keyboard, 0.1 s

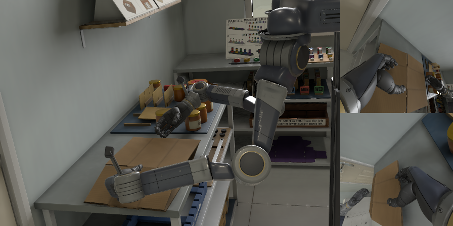R -77 571 1478, -26 16 -95, -83 47 31, 68, tips 15 5 124, 21 88 126, 5 88 126, -12 89 122, -28 90 109. L -189 573 1119, 33 17 93, 86 -46 -22, 68, tips 15 -5 124, 21 -88 125, 4 -88 125, -12 -88 121, -27 -91 109. Base. Camera 668, -4 33 94, 99 11 0

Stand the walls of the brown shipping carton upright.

R> d1 f3 w7 i6 q1 L> a3 f3 s5 k5 e2 j3
